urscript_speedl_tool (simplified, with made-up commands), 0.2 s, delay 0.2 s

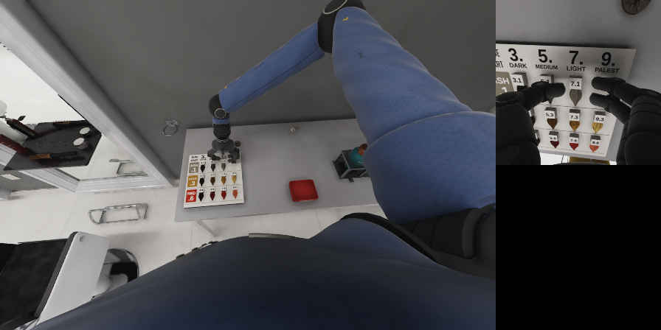R -133 793 511, -8 100 0, 100 8 6, 40, tips 0 -33 159, 15 30 160, -15 30 160. Base. Head -9 59. Camera 1658, 0 86 51, 100 0 0

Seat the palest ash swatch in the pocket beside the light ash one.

speedl(in_tool([0.137, 0.228, -0.037, -0.03, 0.05, 0.53]), a=5)
rq_move(185)
set_thumb([0.000, 0.000, 0.000])
set_index([0.000, 0.000, 0.000])
set_middle([0.000, 0.000, 0.000])
set_base([0.000, 0.000, 0.00])
set_head([0.00, 0.00])
